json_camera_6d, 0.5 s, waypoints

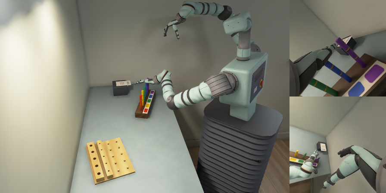R 168 -380 1492, 1 86 51, -78 -31 54, 81, tips 13 -10 103, 18 89 104, 3 90 105. L 8 -54 1741, -27 75 60, 92 39 -8, 25, tips 47 -87 62, 22 -120 81, 4 -129 86. Base. Camera 934, -2 -86 -51
{"right": {"position": [0.168, -0.380, 1.492], "rotation": [-0.628, 0.405, -0.665, -0.778, -0.313, 0.544], "gripper": 0.081, "thumb": [0.013, -0.010, 0.103], "index": [0.018, 0.089, 0.104], "middle": [0.003, 0.090, 0.105]}, "left": {"position": [0.008, -0.054, 1.741], "rotation": [0.298, -0.525, 0.797, 0.915, 0.394, -0.083], "gripper": 0.025, "thumb": [0.047, -0.087, 0.062], "index": [0.022, -0.120, 0.081], "middle": [0.004, -0.129, 0.086]}, "base": [0.000, 0.000, 0.000]}

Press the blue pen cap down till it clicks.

{"right": {"position": [0.164, -0.379, 1.493], "rotation": [-0.627, 0.407, -0.664, -0.779, -0.312, 0.545], "gripper": 0.081, "thumb": [0.013, -0.010, 0.103], "index": [0.018, 0.089, 0.104], "middle": [0.003, 0.090, 0.105]}, "left": {"position": [0.009, -0.078, 1.744], "rotation": [0.296, -0.528, 0.796, 0.917, 0.390, -0.083], "gripper": 0.025, "thumb": [0.047, -0.087, 0.062], "index": [0.022, -0.120, 0.081], "middle": [0.004, -0.129, 0.086]}, "base": [0.000, 0.000, 0.000]}
